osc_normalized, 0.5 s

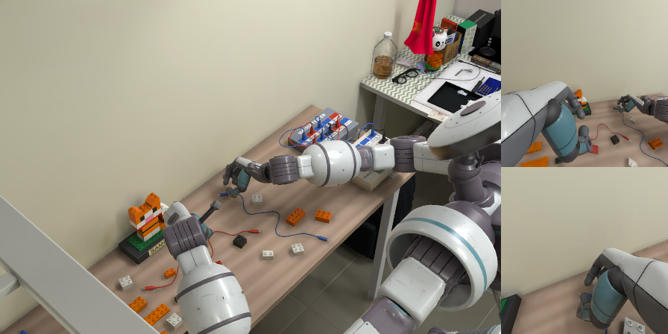R 847 90 47, 38 53 -76, 81 -58 0, 7, tips 24 39 133, 26 78 136, 8 54 92. L 637 401 277, 1 -58 -82, -100 0 -1, 6, tips 24 -39 133, 26 -77 135, 9 -54 93. Camera -244 1157 1560, 50 -54 -68, -74 -67 -1

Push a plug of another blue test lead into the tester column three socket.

[0.002, 0.005, -0.104, 0.000, 0.000, 0.000, 0.88, 0.000, 0.000, 0.000, 0.000, 0.000, 0.000, 0.000, 0.000, 0.000, 0.000, 0.000, 0.000, 0.000, 0.000, 0.000, 0.90, 0.000, 0.000, 0.000, 0.000, 0.000, 0.000, 0.000, 0.000, 0.000]
